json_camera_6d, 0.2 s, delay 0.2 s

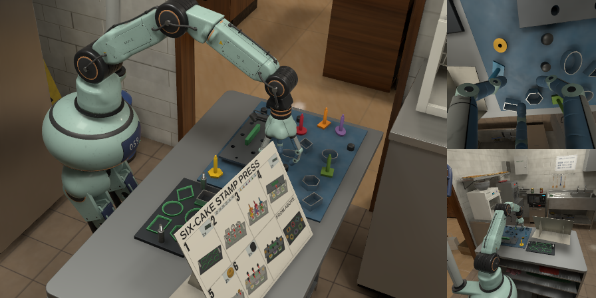R 169 25 1790, 4 82 57, 89 -29 35, 58, tips 0 -37 147, 32 18 147, -32 19 146. Base. Camera 1211, 2 -79 -61
{"arm": {"position": [0.169, 0.025, 1.790], "rotation": [-0.456, -0.488, 0.744, 0.889, -0.290, 0.355], "gripper": 0.058, "thumb": [0.000, -0.037, 0.147], "index": [0.032, 0.018, 0.147], "middle": [-0.032, 0.019, 0.146]}, "base": [0.000, 0.000, 0.000]}

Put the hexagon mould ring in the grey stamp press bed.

{"arm": {"position": [0.249, 0.052, 1.797], "rotation": [-0.561, -0.431, 0.707, 0.824, -0.372, 0.428], "gripper": 0.058, "thumb": [0.000, -0.038, 0.147], "index": [0.032, 0.018, 0.147], "middle": [-0.033, 0.019, 0.147]}, "base": [0.000, 0.000, 0.000]}
